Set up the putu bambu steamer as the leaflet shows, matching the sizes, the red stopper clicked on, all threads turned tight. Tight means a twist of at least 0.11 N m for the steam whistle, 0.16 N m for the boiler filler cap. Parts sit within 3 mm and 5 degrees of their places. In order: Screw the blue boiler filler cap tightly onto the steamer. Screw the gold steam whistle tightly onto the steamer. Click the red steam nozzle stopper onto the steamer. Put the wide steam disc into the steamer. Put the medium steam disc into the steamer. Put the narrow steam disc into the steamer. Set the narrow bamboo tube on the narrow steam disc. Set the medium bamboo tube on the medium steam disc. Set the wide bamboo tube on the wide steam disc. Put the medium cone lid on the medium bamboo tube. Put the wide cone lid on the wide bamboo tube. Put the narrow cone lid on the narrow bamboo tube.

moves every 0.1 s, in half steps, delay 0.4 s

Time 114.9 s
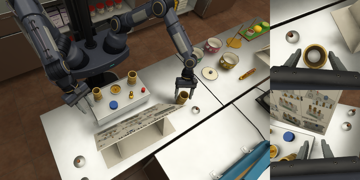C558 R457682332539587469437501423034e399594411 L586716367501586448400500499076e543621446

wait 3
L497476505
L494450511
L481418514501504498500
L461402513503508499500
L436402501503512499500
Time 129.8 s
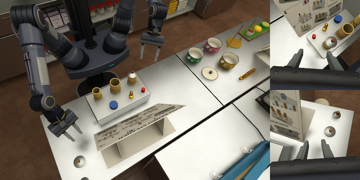C558 R444697302540586468437500423034e409604386 L531667400490585449402499519070e514598502

R501508494
hold
hold
L501500503
hold
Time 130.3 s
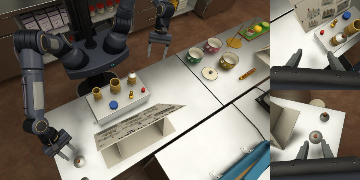C558 R439709286541585467437500422034e411616370 L540668403492586450401500517070e514598502

hold
L499498502
R500500500
R507516495
R516534488
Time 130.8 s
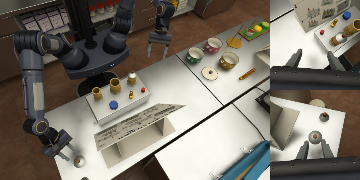C558 R439709285541585467437500422034e411616371 L540668403492586450401500517070e514598502

R523550483
R525554480
R520544484498500499500
R514526492
R505510498
hold
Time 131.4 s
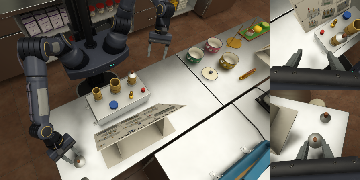C558 R443716282541585467437500422034e413620367 L540668403492586450401500517070e514598502

hold
R499498502500500500473
hold
hold
hold
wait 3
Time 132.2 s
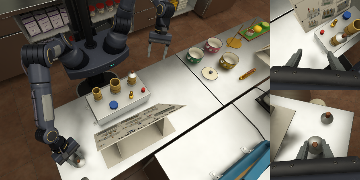C558 R445722280541585466437500422034e415625363 L540668403492586450401500517070e514598502

hold
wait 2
R494476506
R492450514
R497422535500496500500
R505410557502490501500
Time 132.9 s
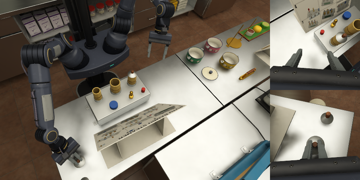C558 R445722280541585466437500422013e415625363 L540668403492586450401500517070e514598502

R517406578501486503500
R529418589501482503500
R538428596502482501500
R542436598502482501500
R546440603502482501500
